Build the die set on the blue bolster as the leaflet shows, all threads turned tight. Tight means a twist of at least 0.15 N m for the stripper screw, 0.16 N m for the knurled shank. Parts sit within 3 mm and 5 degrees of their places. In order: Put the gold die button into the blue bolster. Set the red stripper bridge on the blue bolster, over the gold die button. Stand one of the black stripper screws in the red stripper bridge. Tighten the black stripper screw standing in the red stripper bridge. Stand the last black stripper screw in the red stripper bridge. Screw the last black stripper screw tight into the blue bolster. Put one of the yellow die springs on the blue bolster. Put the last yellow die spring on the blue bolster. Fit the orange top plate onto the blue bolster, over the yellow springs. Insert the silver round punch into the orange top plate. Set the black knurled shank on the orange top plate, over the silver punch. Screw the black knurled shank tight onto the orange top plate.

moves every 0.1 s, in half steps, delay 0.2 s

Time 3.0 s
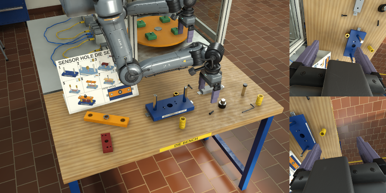C540 R574715510500600500538500408094e488675498 L558702617500600500538500408094e469663622

hold
L489502495
L473504487
L450506480
L433508473
L424510468
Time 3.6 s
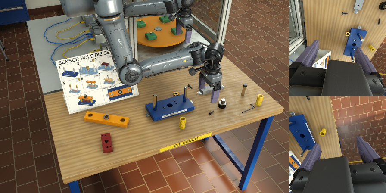C540 R574715510500600500538500408094e488675498 L552702614500600500538500408094e464666622

L426510469
L437508474
L456506480
L474504488
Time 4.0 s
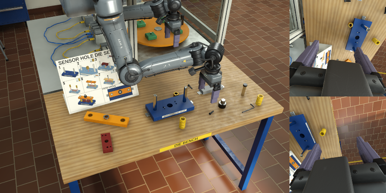C540 R573715510500600500538500408094e488675498 L536704608500600500538500408094e450673623

hold
L498500499
hold
hold
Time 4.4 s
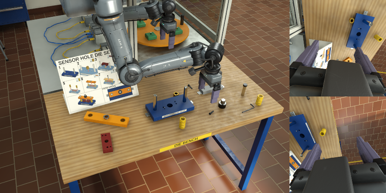C540 R574715510500600500538500408094e488675498 L533705606500600500538500408094e447674623

B499499502
B498498507
B496496514
B494493521
B492491528
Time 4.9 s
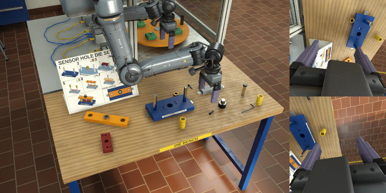C540 R574715511500600500540500408094e489675498 L532705607500600500539500408094e446673622

B490489535
B488487542
B487485548
B485483553
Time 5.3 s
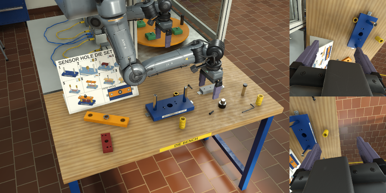C540 R576715519500600500548500412094e493675498 L525705610500600500548500412094e437673617

B484482558
B483480563
B482479567
B480477571
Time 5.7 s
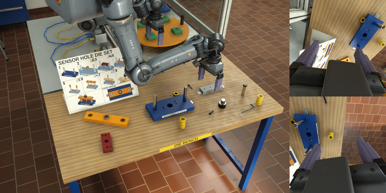C540 R578715533500600500562500422094e500675499 L512705615500600500562500422094e424674606

B479476574
B479475577
B479474579
B478474581
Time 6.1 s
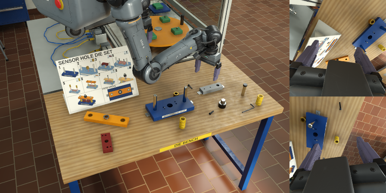C540 R578715550500600500576500435094e507675501 L497705617500600500576500435094e413674593

B478474582
B478473583
B478473582
B478474580
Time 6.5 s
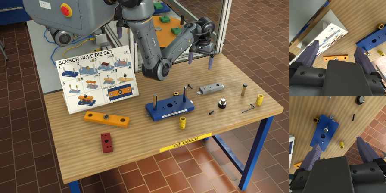C540 R572715571500600500590500456094e516675506 L477705616500600500590500456094e402674572

B479475579
B479475577
B480476574
B481477571
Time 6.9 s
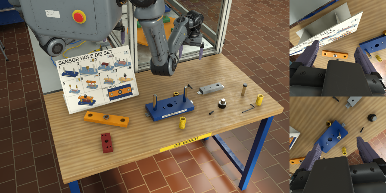C540 R560715592500600500599500483094e525675514 L456705609500600500599500483094e397674543

B482479568
B483480563
B484481558
B485483553
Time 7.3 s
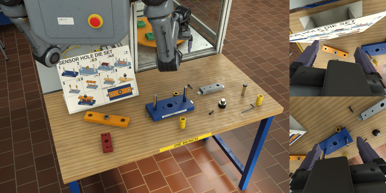C540 R547715606500600500600500505094e529675522 L442705599500600500600500505094e398674523

B486485547
B488487541
B490490535
B492492529
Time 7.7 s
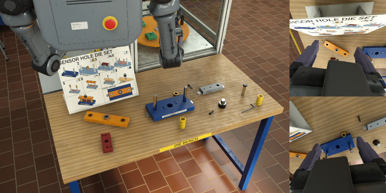C540 R536715613500600500598500521094e532675528 L433705590500600500598500521094e401674508

B494493522
B496495515
B498498507
hold
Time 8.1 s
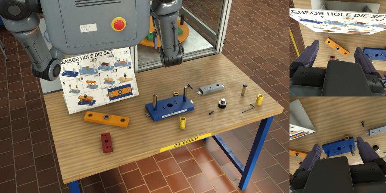C540 R529715617500600500596500529094e532675530 L429705586500600500596500529094e404673502

hold
hold
hold
hold
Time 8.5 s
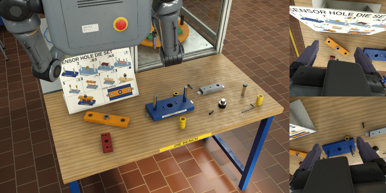C540 R529715617500600500596500529094e532675530 L429705585500600500596500529094e404673502

R501500503501500498500
R508500507502500492500
R515500513506500487500
R521502519510498482500e522498496
R525502527513498477500e529496494
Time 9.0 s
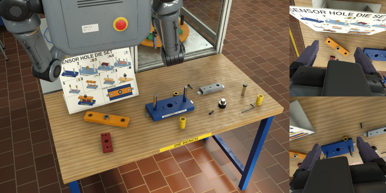C540 R530715618505600502595494529094e535674531 L429705585500600500596500529094e404673502

R523502532518496474500e540492498
R522502538523494472500e549488498
R515506540527492473500e554484496
R503512537530486478500
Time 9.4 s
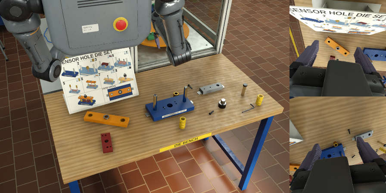C540 R536716626525596516591472530094e543672530 L429705585500600500596500529094e404674502

R491520531530482484500e562478496
R480532519528478492500e564474495
R471540506523476499500e566468497
R472540504519476508500e561464506
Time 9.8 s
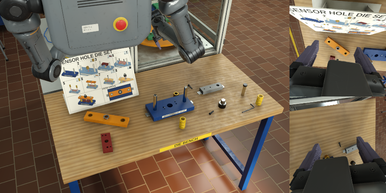C540 R534720632533586540582453532094e557667530 L429705585500600500596500529094e404674502

R476538503512478516500e555462513
R484538491504482520500e551460518
R491544470493486523500e549458517
R501550450482490524500e547456517
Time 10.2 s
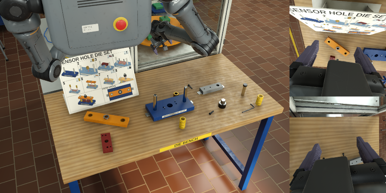C540 R529729632518583552581457541094e570658533 L429705585500600500596500529094e404673502

R516550434476496522500e543454517
R531546422469500520500e540454514
R541538414464506516500e535456515
R546528412464510510500e531460514
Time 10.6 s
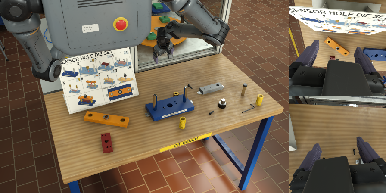C540 R532740618502593538584478549094e580648537 L429705585500600500596500529094e404673502

R551520415465514506500e526464512
R551512424467514504500e520468508
R545504436472514502500e517472507
R537500449477512499500e512478508
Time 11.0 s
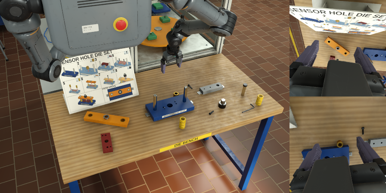C540 R543745599499599513589496544094e586640539 L429705585500600500596500529094e404674502

R526498464484508497500e507486504
R514498481492504500500e503492503
R504500493496502499500
hold
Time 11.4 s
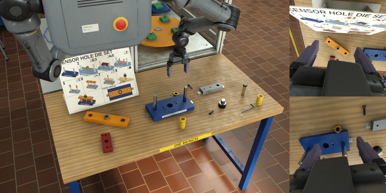C540 R549745590500600500592500539094e588636540 L429705585500600500596500529094e404673502

R500500500500500500500
hold
R500500500500500500460
R499500502500500500460
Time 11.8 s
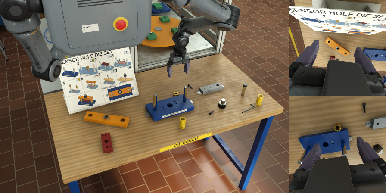C540 R549745590500600500592500538094e588636540 L429705585500600500596500529094e404673502

R500500500500500500460
R500500500
hold
R500500500500500500466
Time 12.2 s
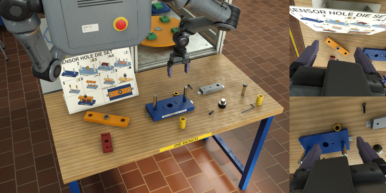C540 R549745590500600500592500538082e588636540 L429705585500600500596500529094e404673502

hold
hold
hold
hold
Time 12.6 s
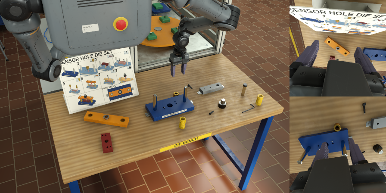C540 R549745590500600500592500538052e588636540 L429705585500600500596500529094e404673502

R500504500
R500522500
R498542499
R498562499
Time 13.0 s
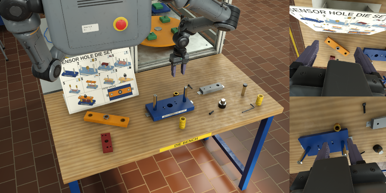C540 R549747590500600500592500538048e587638540 L429705585500600500596500529094e404673502

R500574500
R501578498
R499580497
R498580499
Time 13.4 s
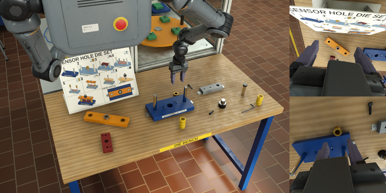C540 R549762590500600500592500538048e580647540 L429705585500600500596500529094e404673502

R499574502502500501500
R500560500
R501544498
R500524500
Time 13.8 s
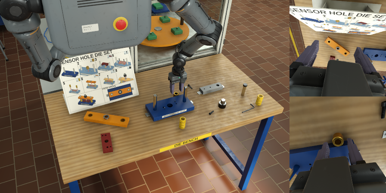C540 R549779590500600500592500538048e570655541 L429705585500600500596500529094e404673502

hold
hold
R501498498500500500460
R501500498500500500460
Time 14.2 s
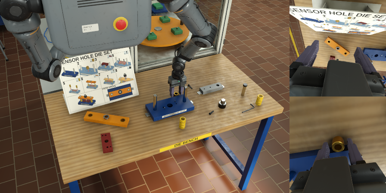C540 R549782590500600500592500538048e568657542 L429705585500600500596500529094e404673502

R500500500500500500460
R500500500
R500500500500500500466
hold
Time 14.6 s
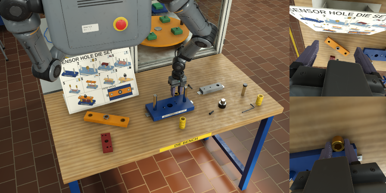C540 R549782590500600500592500538032e568657542 L429705585500600500596500529094e404673502

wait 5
R500476500
R499452497
R496434486
R485428466
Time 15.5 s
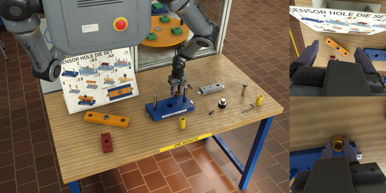C540 R549776590500600501592500538031e572654540 L429705585500600500596500529094e404673502

R473450437
R465478416
R461502408
R465514418e511500472
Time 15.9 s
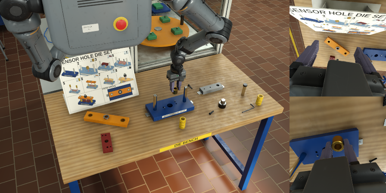C540 R543766577500600500592500538031e582647533 L429705585500600500596500529094e404673502

R478526449
R492532479
R497522495
hold
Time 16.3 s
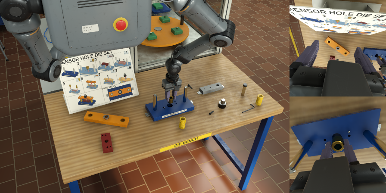C540 R538771565500600500592500538031e582649528 L429705585500600500596500529094e404674502

hold
hold
R500510500
R500520500499500497500
R499524497
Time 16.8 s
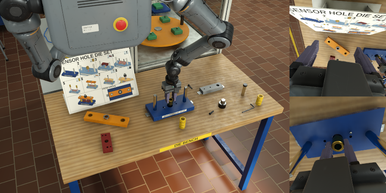C540 R538772565500600500592500538031e581650528 L429705585500600500596500529094e404674502

R498522499
R499524502
R499522502
R500512500
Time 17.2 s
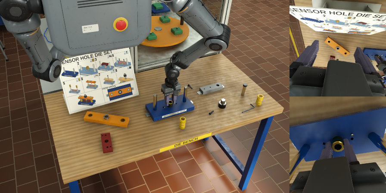C540 R538777564501600499592500538032e578654528 L429705585500600500596500529094e404674502

hold
R500500500
hold
R500500500500500500510
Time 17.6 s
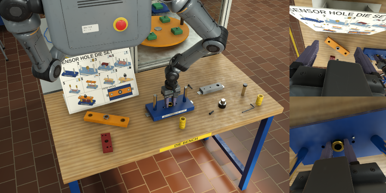C540 R538780565501600500592499538031e577655528 L429705585500600500596500529094e404674502

R500500500500500500508
hold
hold
hold
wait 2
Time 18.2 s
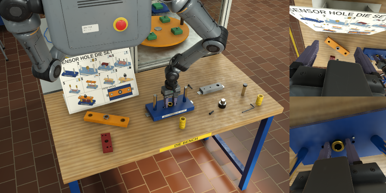C540 R538780565501600500592499538039e577655528 L429705585500600500596500529094e404674502

hold
R500478500 L480500490500498500500
R500456494 L458500479500494500500
R498456466 L439500468500484500500
R492466432500502500525 L424500462500476500500
R480480410500504500500 L415500457500472500500
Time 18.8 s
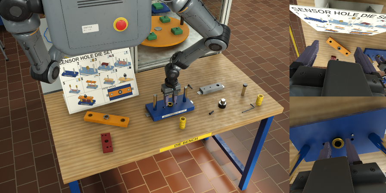C540 R538773563501600500592499538039e582650527 L423705582500600500594500533094e400675497

R471492405500504500500 L413500456500470500500
R460496406500504500500 L411500456500470500500
R450498411500506500500 L411500456499470502500
R437500420500506500500e486518471 L411500458499468502500
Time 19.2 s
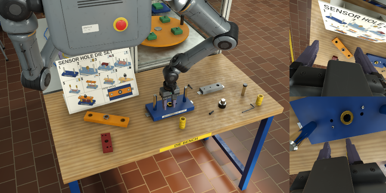C540 R533769544501600500593499536056e585647518 L404705573501600500585499553094e393677486

R424500428502504501500 L411502458500468500500
R416500440502504501500 L411502456500470500500
R412500446499506502500 L413504456497470501500
R407500455499506502500 L416508459497474501500
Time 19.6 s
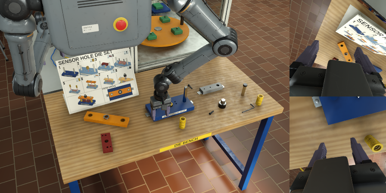C540 R518769527501600500595499532064e580653511 L384705563501600501570499572094e389676477

R406500460500504500500 L425514464500480500500
R404500464500504500500e441542494 L451522476500488500500
R401500467500506500500e435542499 L480530490
R403500468500506500500 L494520498
